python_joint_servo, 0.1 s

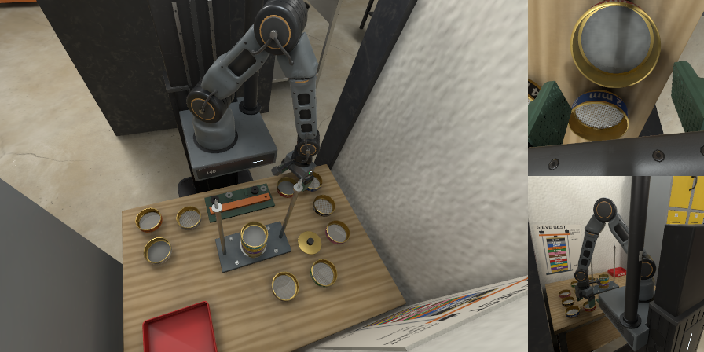R joints -52 30 133 -11 19 131, 261 240 64, 3 -7 -100, -93 -37 0, 94. Torso joints 486. Base. Camera 689 -90 807, -52 25 -82, 33 94 8
arm.servo_j([-0.913, 0.524, 2.325, -0.199, 0.338, 2.290])
arm.gripper.move(0.094)
torso.move(0.486)
base.move(0.000, 0.000, 0.000)

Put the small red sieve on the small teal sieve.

arm.servo_j([-0.927, 0.542, 2.306, -0.220, 0.359, 2.437])
